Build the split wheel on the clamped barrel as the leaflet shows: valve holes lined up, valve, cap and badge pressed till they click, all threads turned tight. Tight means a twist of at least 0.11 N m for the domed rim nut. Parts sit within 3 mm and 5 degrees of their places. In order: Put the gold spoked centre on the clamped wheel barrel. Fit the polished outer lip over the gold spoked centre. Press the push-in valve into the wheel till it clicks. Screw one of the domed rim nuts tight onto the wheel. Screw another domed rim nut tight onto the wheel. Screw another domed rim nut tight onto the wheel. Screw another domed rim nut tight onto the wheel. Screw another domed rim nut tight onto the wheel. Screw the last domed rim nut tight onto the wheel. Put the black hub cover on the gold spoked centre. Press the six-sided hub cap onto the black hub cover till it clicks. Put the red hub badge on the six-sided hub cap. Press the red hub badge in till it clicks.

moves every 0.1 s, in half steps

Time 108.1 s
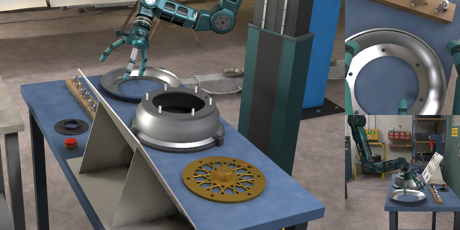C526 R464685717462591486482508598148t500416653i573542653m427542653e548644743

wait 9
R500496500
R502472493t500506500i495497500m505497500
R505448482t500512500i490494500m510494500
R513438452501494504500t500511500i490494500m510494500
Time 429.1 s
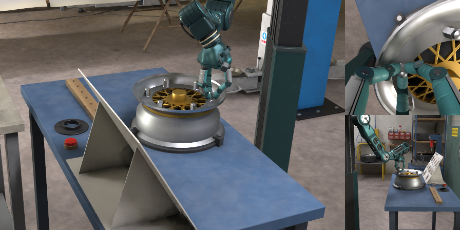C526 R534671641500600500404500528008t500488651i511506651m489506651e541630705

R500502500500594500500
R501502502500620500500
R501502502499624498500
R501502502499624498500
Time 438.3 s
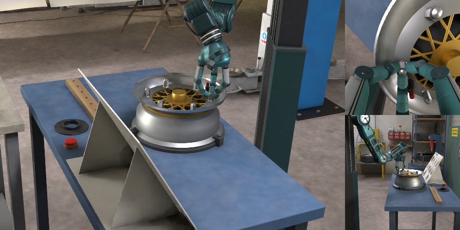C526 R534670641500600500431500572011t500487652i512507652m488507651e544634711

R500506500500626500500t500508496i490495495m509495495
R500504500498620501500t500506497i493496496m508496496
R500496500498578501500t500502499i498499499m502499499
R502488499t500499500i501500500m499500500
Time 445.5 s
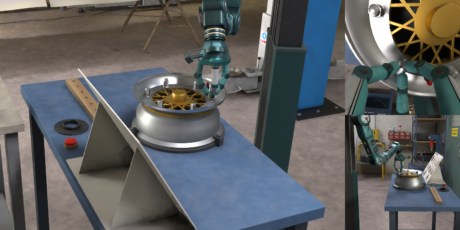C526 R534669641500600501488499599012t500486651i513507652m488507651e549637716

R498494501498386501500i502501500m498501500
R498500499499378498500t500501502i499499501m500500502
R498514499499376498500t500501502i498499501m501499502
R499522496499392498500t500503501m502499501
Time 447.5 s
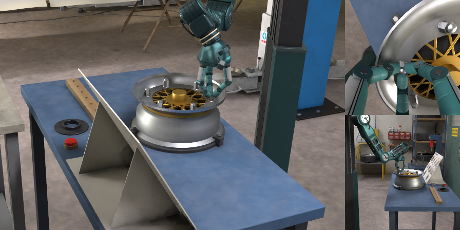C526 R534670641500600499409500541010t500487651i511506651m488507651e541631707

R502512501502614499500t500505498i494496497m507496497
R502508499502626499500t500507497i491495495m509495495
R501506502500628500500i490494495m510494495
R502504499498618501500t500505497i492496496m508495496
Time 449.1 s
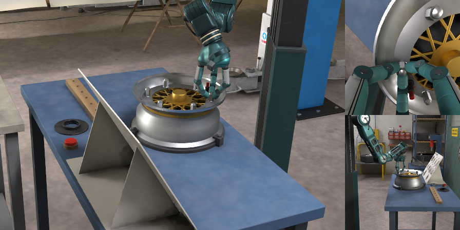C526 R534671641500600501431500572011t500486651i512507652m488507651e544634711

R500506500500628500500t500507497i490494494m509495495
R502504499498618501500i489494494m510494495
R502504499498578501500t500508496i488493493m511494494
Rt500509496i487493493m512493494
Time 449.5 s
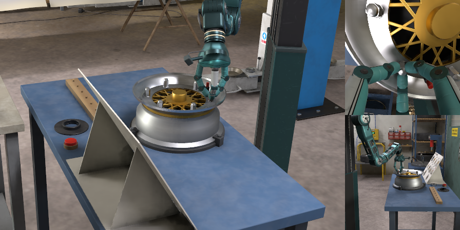C526 R534671641501600500499500600010t500486651i512507652m489506651e549638717

R499504498498508501500t500510496i486492492m513493493
Rt500511495i485491491m514492492
Ri484491490m515491491
R500502500t500509496i487493493m512493493
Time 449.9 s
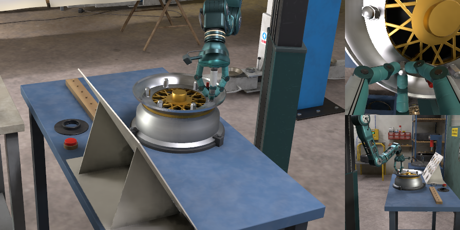C526 R534671641501600500501500600010t500487651i512507651m489506651e550638718

R500494500t500503499i496497498m504498498
R500486500501492502500t500499500i501500500m499500500
R500484500501452502500i501501500m499501500
R500486500500408500500t500499499i501501499m498501499
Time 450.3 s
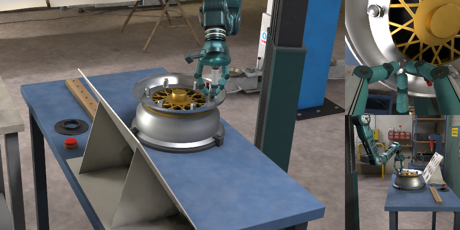C526 R534669641500600501488499599012t500486652i513507652m488507651e549637717

R500494500499384498500t500497500i502501500m498501500
R498500499499378498500t500501501i499499501m501500501
R497512497499376498500t500503499i496498498m503498499
R499522496499392498500t500513494i483490490m516491491
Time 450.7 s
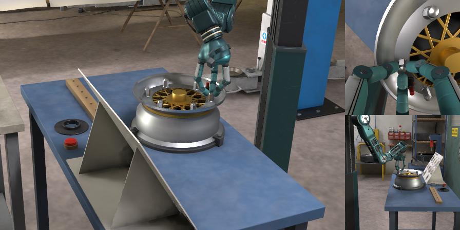C526 R534669641500600500417500556012t500486652i512507652m488507652e542633709

R499518498500474500500t500502501i501500501m501499501
R501510502500566500500t500503499i495497499m506497498
R501512502502616499500t500504499i494497498m507496497
R500508500502626499500t500506496i491495495m509495495
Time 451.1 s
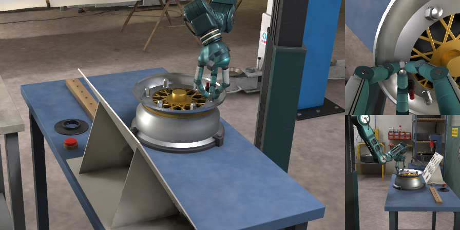C526 R534671641500600500431500572011t500486652i512507652m488507652e544634712

R500506500500626500500t500507497i490494495m509495495
R502504499499618502500t500505497i492496496m507496496
R502494499499578502500t500502500i498499499m502499499
R500486500498524501500t500499500i501500500m499500500
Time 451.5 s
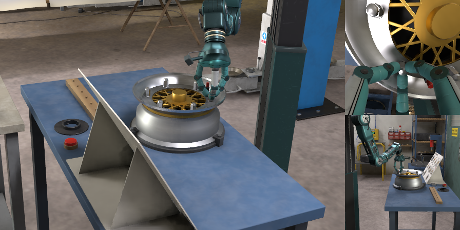C526 R534670641500600501498499600011t500486652i512507652m488507651e549638717

R500484500498458501500t500499500i501501500m499501500
R500488500498410501500t500498500i501501500m498501500
R498496501500384500500t500497500i502501500m497502500
R498500499500378500500t500502500i498499500m501500501
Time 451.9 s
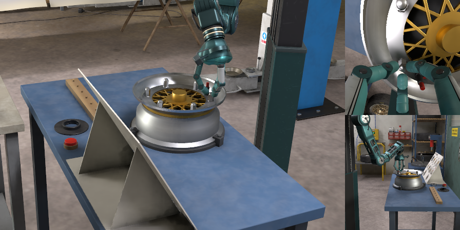C526 R535668641500600501450499586016t500483652i514508652m487508651e546636714

R498512499499376498500t500504499i495497498m504498499
R499522498499392498500t500514493i483490490m517490490
R499516498499474498500t500499501i501501501m501499501
R500510500500564500500t500504499i495497498m506497498
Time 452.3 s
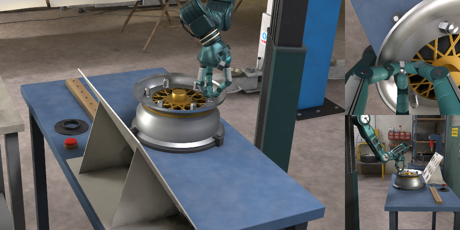C526 R534670641500600500408500540010t500487651i511506651m488507651e541631707

R500512500502616499500t500504498i494496497m507496496
R502508499500626500500t500508497i491495496m509495495
R502506499500626500500t500508497i490494495m509494495
R502502499498618501500t500506497i492495496m507496496
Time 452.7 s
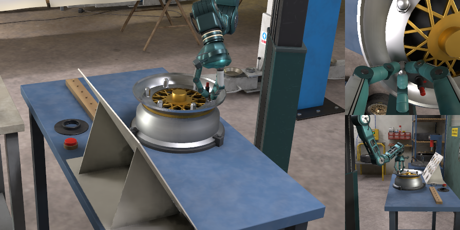C526 R534671641501600501468499595011t500486652i512507651m489507651e547637716

R502494499498578501500t500502499i497498499m502499499
R502486499499524502500t500499500i501500500m499500500
R500484500499460502500t500499500i501501500m499501500
R500486500498410501500t500498499i501501499m498501500
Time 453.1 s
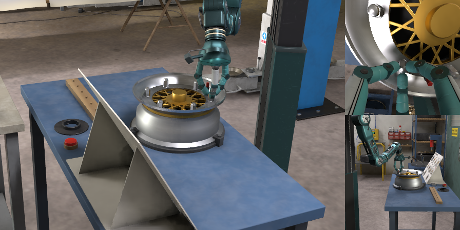C526 R535669641500600501488499599013t500485652i513508652m488507652e549637717

R498494501500384500500t500497500i502501500m497502500
R498500499500376500500t500502501i499499501m501499501
R497512497499376498500t500503499i496498498m504498498
R499522496499392498500t500514493i483490490m517490490
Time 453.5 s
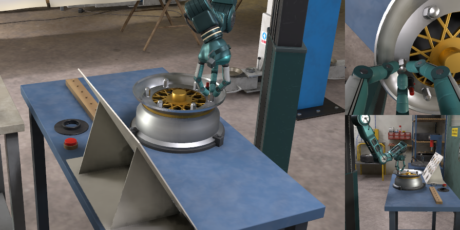C526 R534669641499600500417499556013t500485652i513507652m488507652e542633709

R499518498499476498500t500500501i501500500m501499500
R500510500500564500500t500504499i495497498m505497498
R501510502502614499500m507496497
R502506499500626500500t500508496i492495496m508495496
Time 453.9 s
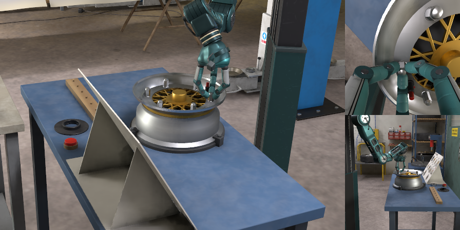C526 R534671641500600501430500572011t500486652i512507651m488507651e544634712

R502506499500628500500i491495496m509495496
R502504499498620501500t500506497i493496497m507496497
R502494499498576501500t500502499i498499499m502499499
R502486499t500499500i501500500m499500500
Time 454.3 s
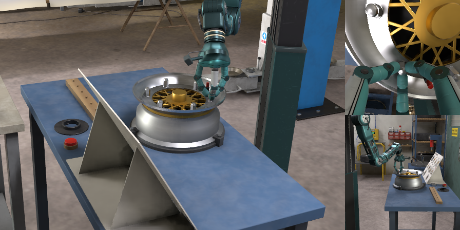C526 R534670641501600500498500600011t500485652i512507651m489507651e549638717

R499486498t500499500i501501500m499501500
R500492500499502502500t500498500i501501500m498501500
R501498502t500496500i502501500m497502500
Ri503501500m497502500
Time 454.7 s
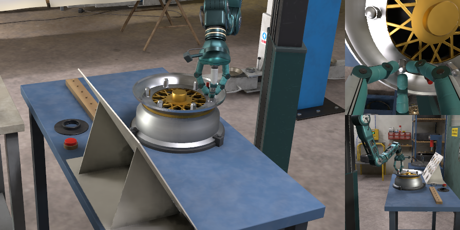C526 R534669641500600500501500600016t500483652i514508652m487508651e550638717

R499498498500494500500m497502501
R499498498500454500500i502501501
R498496501500408500500t500499501
R498498501500382500500i501501501
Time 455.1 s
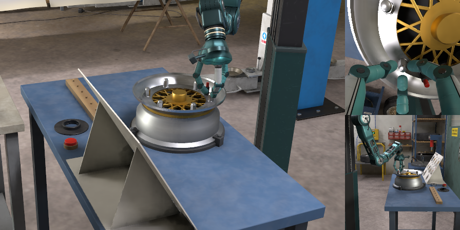C526 R535668641500600501469499595021t500481652i516509652m484509652e547637715

R498500499499378498500t500502500i498499500m502499500
R499512498499376498500t500506500i496498500m504498500
R499520498499392498500i496497500
R500516500499474498500t500501500i499499500m501500500
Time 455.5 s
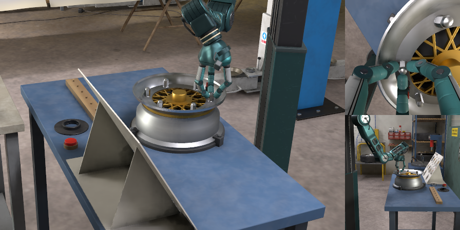C526 R534671641500600500408500540014t500485653i514508653m487508652e541631707

R500506500502564499500t500508496i489494494m511494494
R501502502502614499500t500516491i480488487m521488487
R501500502500624500500t500521488i475486482m526485482
R501498502498626501500t500521488i474485481m526485481
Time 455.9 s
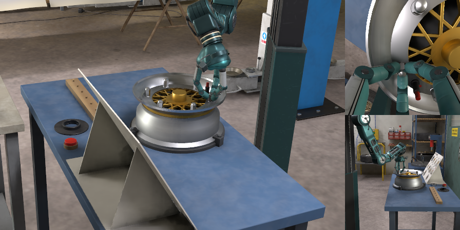C526 R534672641501600501449499586009t500487652i511506651m489506651e546636714

R502496499499616502500t500516491i480489487m520489487
R502488499499574502500t500505497i493496496m507496496
R502478499498522501500t500499500i501500500m499500500
R502476499498458501500t500499500i501501500m499501500
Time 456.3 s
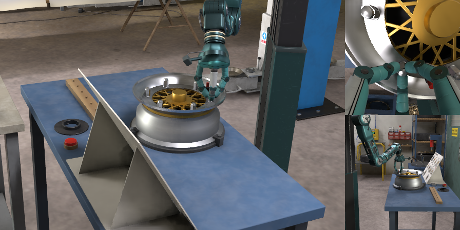C526 R534671641501600501500499600012t500486652i512507652m488507652e550638717

R500482500498408501500t500498500i501501500m498501500
R499496502500382500500t500497500i502501500m497502500
R498502499500376500500t500501501i499499501m501499501
R498514499500376500500t500504499i495497498m504497498
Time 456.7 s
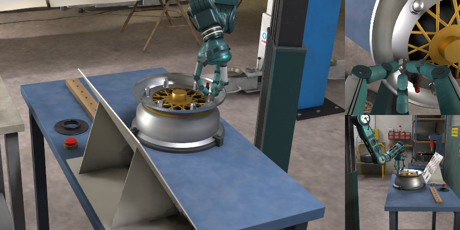C526 R534668641499600500432500573015t500484652i514508652m486508652e544634711

R499522498499392498500t500514494i483490490m517490490
R500516500499474498500t500501500i499499500m501500500
R501512502502564499500t500504499i494497498m506497498
R501512502502614499500t500504498m507496497
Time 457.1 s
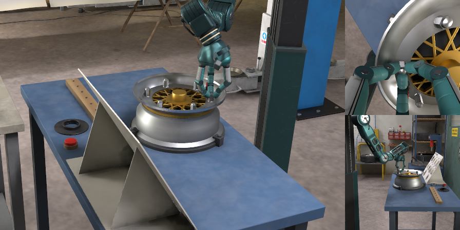C526 R534670641500600500417500555011t500486652i512507652m488507652e542633709

R500512500502626499500t500506497i492495496m508495496
R500508500500628500500t500507497i490494495m509495496
R502504499500620500500t500506498i492496496m507496497
R502496499498576501500t500502499i498499499m502499499
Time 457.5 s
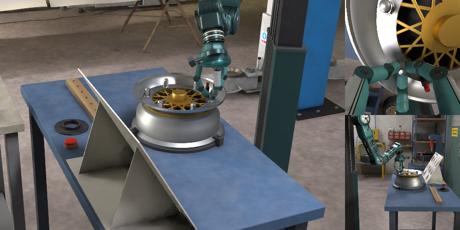C526 R534671641501600501488499599011t500486652i512507652m488507651e549637717

R502488499498524501500t500499500i501500500m499500500
R500486500498466501500t500499500i501501500m499501500
R500488500500422500500t500498500i501501500m498501500
R498494501500398500500t500497500i502501500m497502500
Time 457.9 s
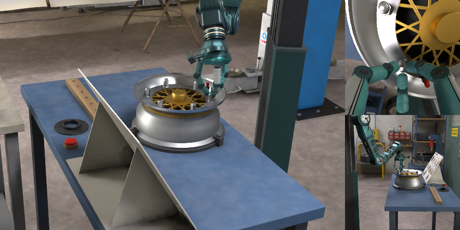C526 R535669641500600501474500596014t500485652i513508652m487507652e548637716

R498500501498394501500t500496500i503502500m497502500
R498512499500394500500i503502500m497502501
R499522498500400500500t500503500i498499500m501499501
R501516498499436498500i496498500m503498501
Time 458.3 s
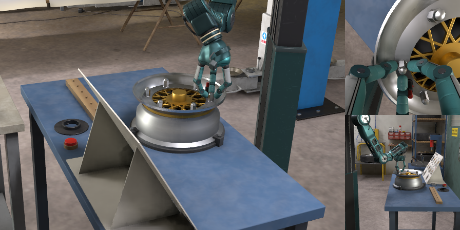C526 R534671641500600500415499553020t500482652i516509652m484509652e542632709

R500506500499474498500t500504500m504498500
R500500500t500504500i496498500m505497500
Rt500504501i500500499m501500500
Rt500505498i493496496m508496496
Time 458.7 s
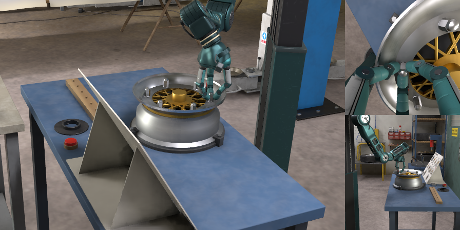C526 R534671641500600500409500542013t500487653i513508653m487508653e541631707

Rt500516490i477487484m523487484
Rt500527481i465480471m535480470
Rt500529478i463479466m537479465
hold
Rt500528480i464479467
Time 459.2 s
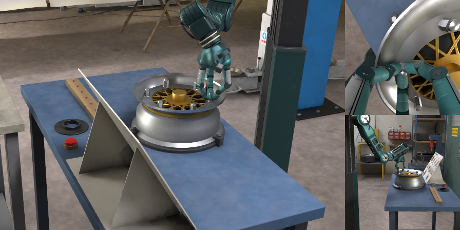C526 R535672641500600500409500542008t500489651i511506651m489506652e542632707

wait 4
R498496501
hold
hold
R498496501500504500500
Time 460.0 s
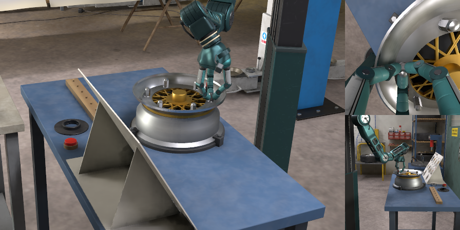C526 R534672641500600500410500543008t500489651i511506651m489506652e541632707

R498496501500514500500
R500496500500528500500
R500496500500542500500
R498496501498552501500
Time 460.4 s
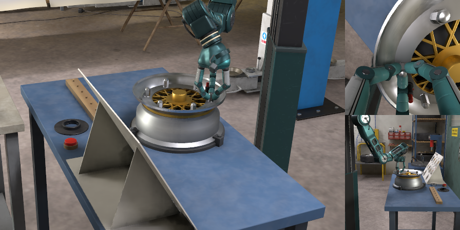C526 R534672641500600501421500562008t500489651i511506651m489506652e543633710

R501496502498558501500
R501496502500558500500
R501496502500558500500
R501496502500558500500
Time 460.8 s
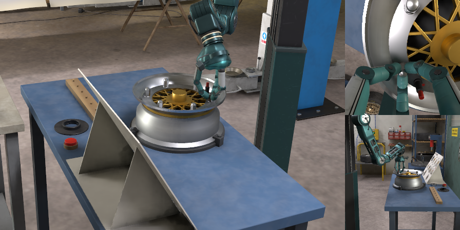C526 R534672641500600500453500588008t500489651i511506651m489506652e546636714

R501496502498558501500
R501496502500558500500
R501496502500558500500
R501496502500554500500
